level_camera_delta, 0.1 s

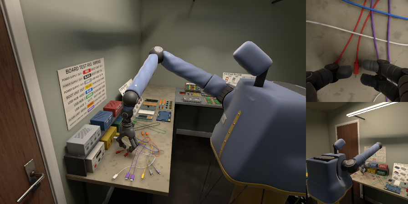R -136 695 851, -1 100 0, 90 0 -44, 15, tips 0 -20 159, 15 18 160, -15 18 160. Base. Camera 739, 2 38 92, 100 -5 0

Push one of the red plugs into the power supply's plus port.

R500507498500500500499t500500499i500500500m500500500 B500500500
